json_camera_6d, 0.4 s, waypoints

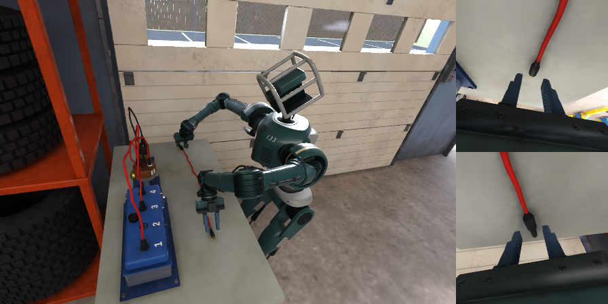R -294 -51 1509, -33 44 84, -87 20 -45, 38. L -64 311 983, 10 99 4, 95 -11 31, 34. Base. Camera 839, 8 -84 -54
{"right": {"position": [-0.294, -0.051, 1.509], "rotation": [0.365, 0.874, -0.320, -0.872, 0.200, -0.447], "gripper": 0.038}, "left": {"position": [-0.064, 0.311, 0.983], "rotation": [-0.311, -0.006, 0.950, 0.945, -0.107, 0.308], "gripper": 0.034}, "base": [0.000, 0.000, 0.000]}

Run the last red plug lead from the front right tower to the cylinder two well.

{"right": {"position": [-0.296, -0.026, 1.524], "rotation": [0.365, 0.874, -0.321, -0.872, 0.200, -0.447], "gripper": 0.038}, "left": {"position": [-0.065, 0.335, 0.998], "rotation": [-0.306, -0.010, 0.952, 0.948, -0.095, 0.304], "gripper": 0.034}, "base": [0.000, 0.000, 0.000]}
